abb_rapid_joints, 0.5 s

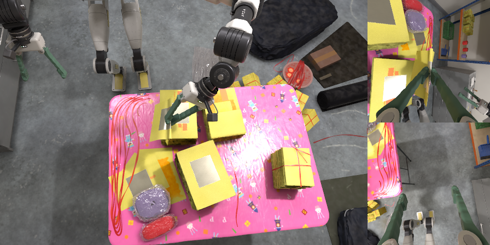R joints 170 33 -97 134 -80 14 -168, 514 -191 209, 35 1 -94, 0 -100 -1, 124. L joints 146 48 -89 78 -66 33 133, 743 261 252, 25 -65 -72, -11 -76 64, 1. Torso joints 226. Camera 1030 245 1035, -33 7 -94, 10 99 4
T_ROB_R: MoveAbsJ [169.5,32.7,-97.5,134.4,-80.0,14.1,-168.1], vmax, fine, tool0;
T_ROB_R: g_MoveTo 124.0;
T_ROB_L: MoveAbsJ [146.4,47.5,-88.9,78.2,-66.0,32.7,133.4], vmax, fine, tool0;
T_ROB_L: g_MoveTo 1.4;
Set_torso [226.5];

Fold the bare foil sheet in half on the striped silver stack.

T_ROB_R: MoveAbsJ [169.6,32.4,-97.6,134.2,-80.2,14.4,-168.1], vmax, fine, tool0;
T_ROB_L: MoveAbsJ [126.6,59.8,-74.5,99.2,-44.5,30.8,153.7], vmax, fine, tool0;
T_ROB_L: g_MoveTo 0.0;
